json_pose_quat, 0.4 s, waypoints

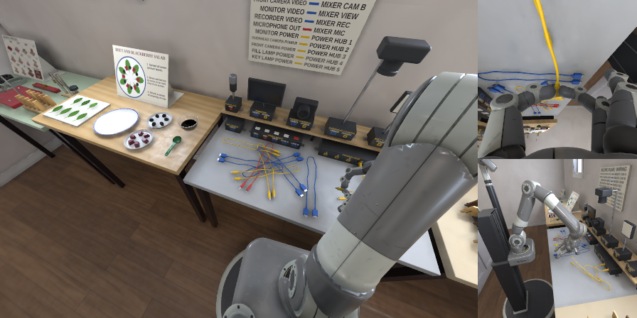R 429 -139 101, -11 46 -88, -99 -7 9, 4, tips 0 -15 158, 30 95 176, 0 12 161, -30 95 176. Base. Head 16 52. Camera 12 177 701, 59 17 -79, 28 -96 0
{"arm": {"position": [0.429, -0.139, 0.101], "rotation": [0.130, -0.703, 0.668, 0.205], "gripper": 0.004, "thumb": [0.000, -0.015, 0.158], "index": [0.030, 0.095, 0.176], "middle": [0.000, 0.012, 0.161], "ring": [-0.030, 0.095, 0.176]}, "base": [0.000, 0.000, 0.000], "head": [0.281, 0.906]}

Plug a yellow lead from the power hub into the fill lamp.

{"arm": {"position": [0.429, -0.148, 0.121], "rotation": [0.101, -0.754, 0.619, 0.195], "gripper": 0.000, "thumb": [0.000, 0.003, 0.145], "index": [0.030, 0.094, 0.176], "middle": [0.000, -0.015, 0.143], "ring": [-0.030, 0.094, 0.177]}, "head": [0.282, 0.906]}
